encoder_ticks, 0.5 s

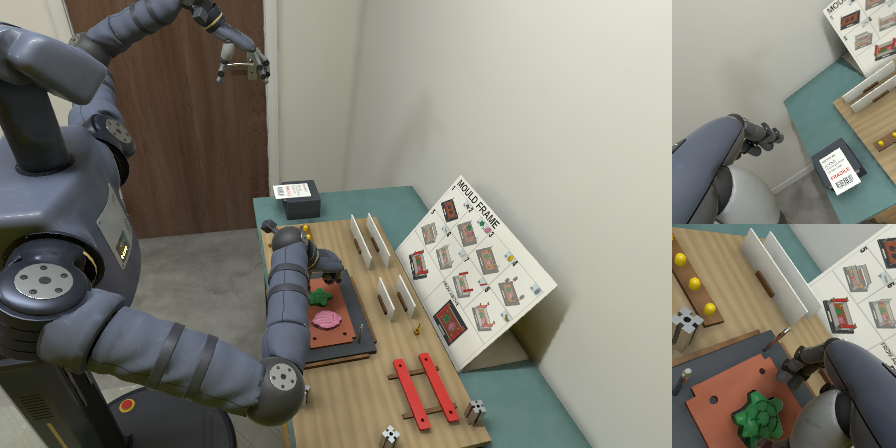R joints 66 22 -82 104 39 -71 55, 516 34 90, 0 0 -100, 88 48 -1, 56, tips 15 11 124, 24 82 126, 6 82 125, -10 40 66, -22 39 60. L joints 38 109 -2 108 108 -82 17, 385 451 450, 0 0 -100, -100 0 0, 96, tips 15 12 123, 21 -106 124, 4 -106 125, -13 -107 122, -28 -104 102. Torso joints 709. Base. Camera 328 -667 847, 23 75 -62, 97 -24 7
2804,2300,1116,3233,2496,1236,2671,56,15,11,124,24,82,126,6,82,125,-10,40,66,-22,39,60,2475,3293,2022,3281,3277,1109,2238,96,15,12,123,21,-106,124,4,-106,125,-13,-107,122,-28,-104,102,709,0,0,2048

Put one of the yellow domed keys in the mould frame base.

2864,2181,1142,3127,2581,1254,2559,31,15,23,124,24,68,126,6,68,125,-10,40,66,-21,39,60,2477,3292,2020,3282,3276,1110,2239,96,15,12,123,21,-106,124,4,-106,125,-13,-107,122,-28,-104,102,710,0,0,2048
